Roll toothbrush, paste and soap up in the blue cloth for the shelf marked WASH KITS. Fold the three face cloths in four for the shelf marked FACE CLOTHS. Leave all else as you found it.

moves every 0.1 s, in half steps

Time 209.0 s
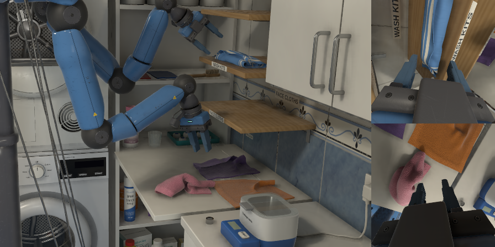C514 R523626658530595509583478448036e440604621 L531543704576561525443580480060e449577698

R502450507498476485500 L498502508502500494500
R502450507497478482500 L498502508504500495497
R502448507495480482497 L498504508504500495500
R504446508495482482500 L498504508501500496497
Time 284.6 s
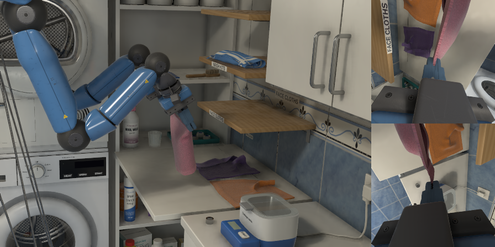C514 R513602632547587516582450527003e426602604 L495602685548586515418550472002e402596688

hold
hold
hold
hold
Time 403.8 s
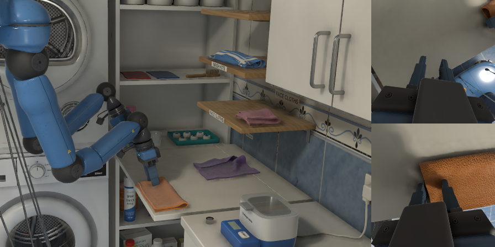C514 R481666678527596498537487408030e417632620 L460644728550587497464518409029e370637701

R501502498
R501502498501500503495
R501504496
R502504494500500500495
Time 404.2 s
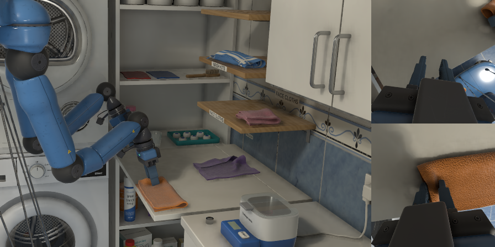C514 R481666678526596498537488408025e417632619 L460644728550586497464518409029e370637701

R502502494
R502504494500500500495
hold
R502504494500502500495
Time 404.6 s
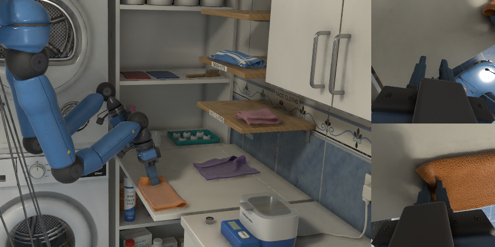C514 R482666677527596498537488408013e417632619 L459644728550586497464518409029e370637701

R502504492
R502506494499500502495
R502504494
R502504492500500500495
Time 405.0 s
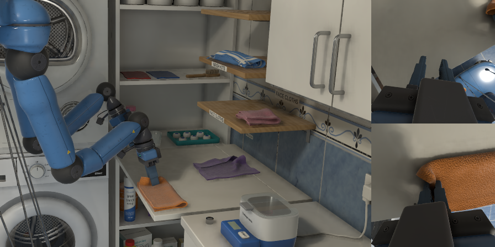C514 R482666676527596498537488408009e417632619 L459644728550587497464518409029e370637701

R504504493500500500495
R504504493
hold
R502504494
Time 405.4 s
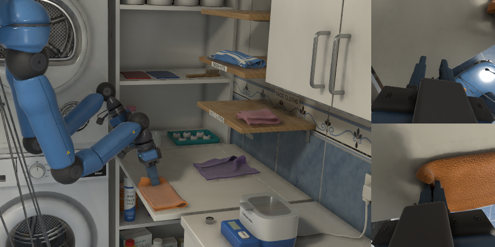C514 R482666675527596498537488408009e417633618 L459644728550587497464518409029e370637701

hold
R501504496
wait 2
R501498496
R501490496502500501500
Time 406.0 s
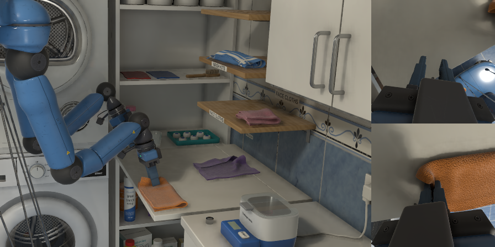C514 R482666674527596498537488408008e417633618 L460644728550586497464518409029e370637701

R504478493
R505466491502500501500
R504462489503500503500
R507462485507500504500
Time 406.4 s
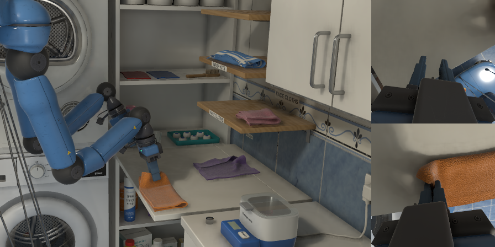C514 R483659672526597500537490408008e418633618 L460644728550587497464518409029e370637701

R509464480511500504500
R510466476515500505500
R510468474515500507500
R511472472515500507500
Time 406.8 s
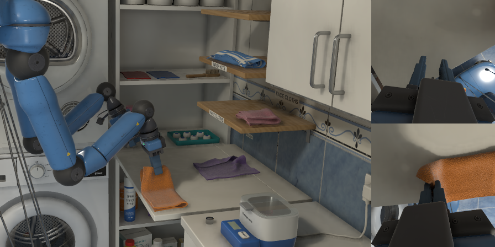C514 R485653668523597509537500407008e420633615 L460644728550587497464517409029e370637701

R512478470517500507500
R512484468518500508500
R513490466520500509500
R513492464522500509500
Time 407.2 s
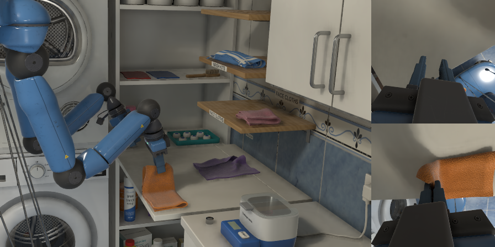C514 R488648660517596524536516408008e421634610 L460644728550587497464517409029e370637701

R515492465524500510500
R515492465522500509500
R513496464522500509500
R513500466522500509500
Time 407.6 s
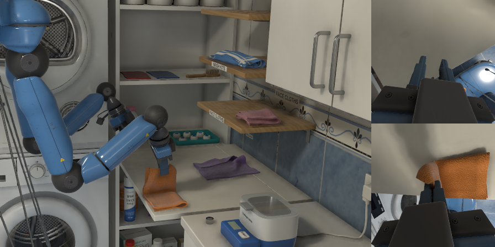C514 R491646652510591540534535413008e421634604 L460644728550587497464517409029e370637701

R512508468523500507500
R514514469523500507500
R514520469522500509500
R512522468520500509500
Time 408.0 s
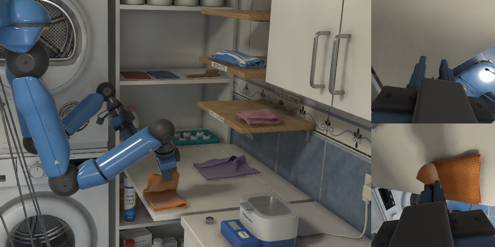C514 R493649646506584554532550419008e420635599 L460644728550587497464517409029e370637701

R512524470520500509500
R511524472520500509500
R510524476520500509500
R510526476521500507500
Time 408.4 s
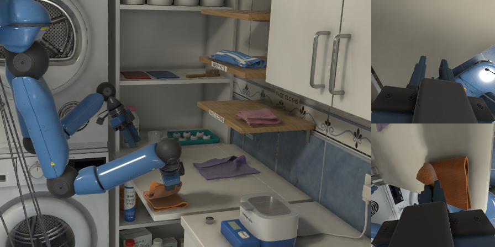C514 R496654640501574567528564429007e420635596 L460644728550587497464517409029e370637701

R509528478519500506500
R506526481517500507500
R504520487513500506500
R502514492510500503500
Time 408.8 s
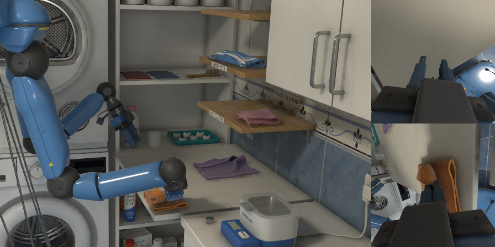C514 R497660635497564577525575438006e421635594 L460644728550587497464518409029e370637701

R501506496
hold
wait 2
R500500500500500500516
hold
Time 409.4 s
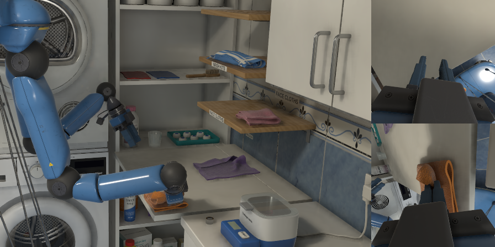C514 R498661634497562578524577440006e421635594 L460644728550587497464518409029e370637701

hold
hold
hold
hold
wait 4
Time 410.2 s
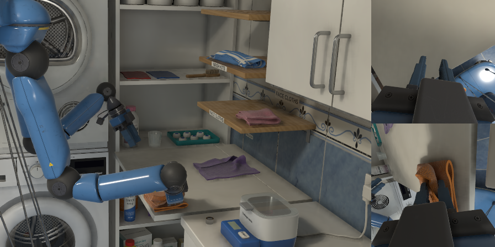C514 R498661634497562578524577441022e421635594 L460644728550587497464518409029e370637701

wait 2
R501500496498500499500
R503498490494500498500
R507496485490500497500
R509494480489500496500
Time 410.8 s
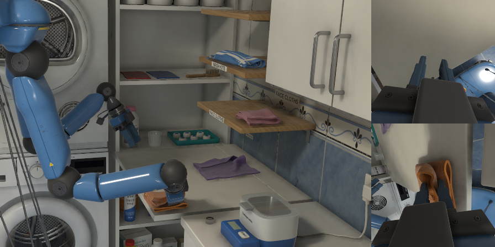C514 R498661633497564577525575438022e421635594 L460644728550587497464518409029e370637701

R510492476485500493500
R510490474482500492500
R510486474480500491500
R509484478480500491500
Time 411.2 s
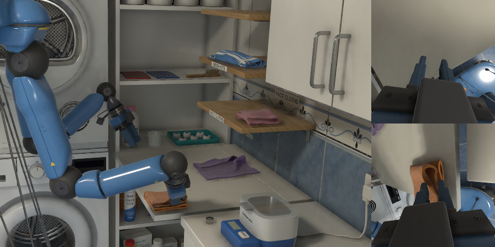C514 R501658627501575567529564428022e423634593 L460644728550587497464518409029e370637701

R507482483481500494500
R506480487483500495500
R504478489485500493500
R503478490485500493500
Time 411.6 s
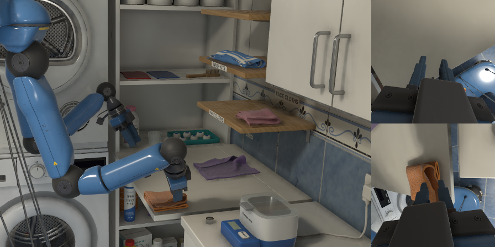C514 R502655624504582557531553421022e424634594 L460644728550587497464518409029e370637701

R502476492487500496500
R502476494489500496500
R501482496490498497500
R503488499494498498500
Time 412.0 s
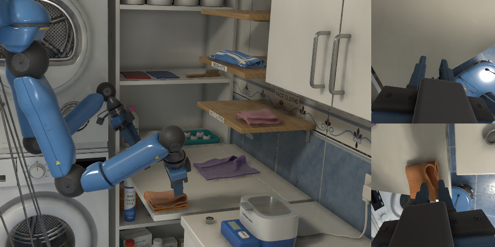C514 R502649622507587548533544416022e426633595 L460644728550587497464518409029e370637701

R500494500498500499500
hold
hold
R500500500
R502500501500500500504
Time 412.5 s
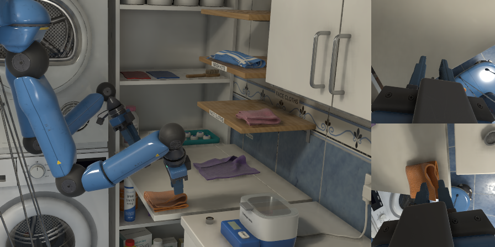C514 R502649622508588548533543416022e427633595 L460644728550587497464518409029e370637701

R506500508497500497500
R512500516495500496510
R518502529492502493500
R523504539488502490506
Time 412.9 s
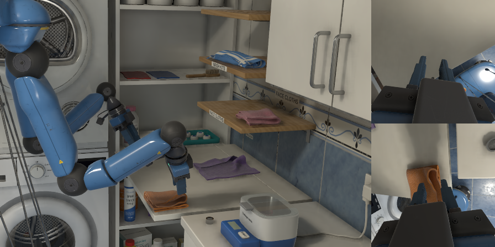C514 R505649626511589544534538414032e428633597 L460644728550587497464518409029e370637701

R528504544485502487500
R528506544485504487507
R524508543485504487500
R521510540485504487505
